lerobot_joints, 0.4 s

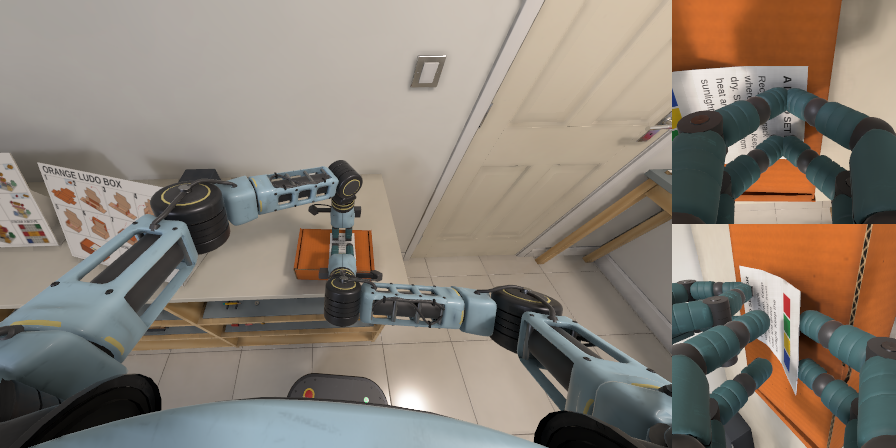R joints 44 20 -89 112 -6 -91 -92, 441 10 899, 77 3 -64, -64 -3 -77, 17, tips 19 -16 131, 19 16 131, -19 16 131, -19 -16 131. L joints 77 7 -96 62 82 -77 -122, 529 15 884, 0 0 -100, 100 4 0, 0, tips 18 7 129, 19 -3 129, -19 -5 130, -19 4 130. Torso joints 753. Base. Head 4 52. Camera 128 5 1446, 62 4 -79, 7 -100 0
{"right_j1.pos": 43.8, "right_j2.pos": 19.6, "right_j3.pos": -89.2, "right_j4.pos": 112.0, "right_j5.pos": -6.3, "right_j6.pos": -90.5, "right_j7.pos": -92.5, "right_grip.pos": 15, "right_thumb_x.pos": 18.9, "right_thumb_y.pos": -16.3, "right_thumb_z.pos": 131.0, "right_index_x.pos": 18.6, "right_index_y.pos": 16.5, "right_index_z.pos": 130.7, "right_middle_x.pos": -18.6, "right_middle_y.pos": 15.6, "right_middle_z.pos": 130.5, "right_ring_x.pos": -18.6, "right_ring_y.pos": -16.3, "right_ring_z.pos": 131.4, "left_j1.pos": 76.8, "left_j2.pos": 7.4, "left_j3.pos": -95.7, "left_j4.pos": 61.6, "left_j5.pos": 81.6, "left_j6.pos": -77.1, "left_j7.pos": -122.0, "left_grip.pos": 0, "left_thumb_x.pos": 18.2, "left_thumb_y.pos": 6.5, "left_thumb_z.pos": 129.2, "left_index_x.pos": 18.6, "left_index_y.pos": -3.2, "left_index_z.pos": 129.4, "left_middle_x.pos": -18.6, "left_middle_y.pos": -5.3, "left_middle_z.pos": 129.8, "left_ring_x.pos": -18.6, "left_ring_y.pos": 4.3, "left_ring_z.pos": 129.5, "t1.pos": 753.0, "forward.pos": 0.0, "left.pos": 0.0, "turn_left.pos": 0.0, "pan.pos": 3.9, "tilt.pos": 51.7}

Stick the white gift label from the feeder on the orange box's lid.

{"right_j1.pos": 43.5, "right_j2.pos": 19.7, "right_j3.pos": -89.5, "right_j4.pos": 112.6, "right_j5.pos": -6.7, "right_j6.pos": -91.1, "right_j7.pos": -92.2, "right_grip.pos": 15, "right_thumb_x.pos": 19.0, "right_thumb_y.pos": -16.7, "right_thumb_z.pos": 130.9, "right_index_x.pos": 18.6, "right_index_y.pos": 16.1, "right_index_z.pos": 130.8, "right_middle_x.pos": -18.6, "right_middle_y.pos": 15.4, "right_middle_z.pos": 130.6, "right_ring_x.pos": -18.6, "right_ring_y.pos": -16.1, "right_ring_z.pos": 131.5, "left_j1.pos": 76.6, "left_j2.pos": 7.0, "left_j3.pos": -95.9, "left_j4.pos": 60.9, "left_j5.pos": 81.6, "left_j6.pos": -77.1, "left_j7.pos": -122.2, "left_grip.pos": 0, "left_thumb_x.pos": 18.2, "left_thumb_y.pos": -11.5, "left_thumb_z.pos": 119.4, "left_index_x.pos": 18.6, "left_index_y.pos": 23.7, "left_index_z.pos": 111.4, "left_middle_x.pos": -18.6, "left_middle_y.pos": 22.8, "left_middle_z.pos": 112.2, "left_ring_x.pos": -18.6, "left_ring_y.pos": -23.5, "left_ring_z.pos": 111.9, "t1.pos": 752.7, "forward.pos": 0.1, "left.pos": 0.1, "turn_left.pos": 0.0, "pan.pos": 4.0, "tilt.pos": 51.7}
